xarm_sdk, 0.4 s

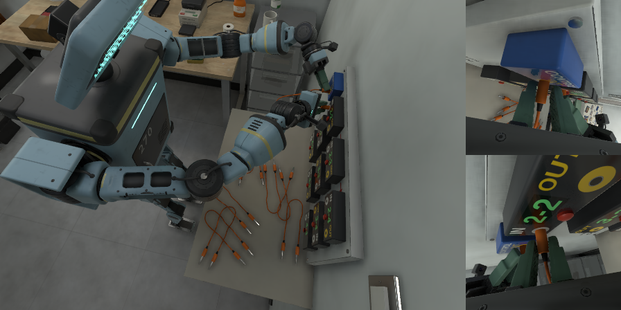R 642 215 286, 63 65 -42, 0 -55 -84, 15. L 648 302 291, 53 -70 -47, 0 -56 83, 19. Base. Camera 449 -366 896, -10 46 -88, 97 22 0
right.set_servo_cartesian([641.6, 215.1, 285.9, -116.7, -20.4, -34.5])
right.set_gripper_position(116)
left.set_servo_cartesian([648.2, 302.0, 291.1, 119.4, -17.3, 27.5])
left.set_gripper_position(148)
base.move(0.0, 0.0, 0.0)

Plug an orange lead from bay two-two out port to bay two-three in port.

right.set_servo_cartesian([643.9, 214.9, 285.1, -116.1, -20.8, -35.1])
right.set_gripper_position(190)
left.set_servo_cartesian([648.5, 301.3, 289.8, 119.1, -17.6, 28.0])
left.set_gripper_position(195)
base.move(0.0, -0.1, 0.0)
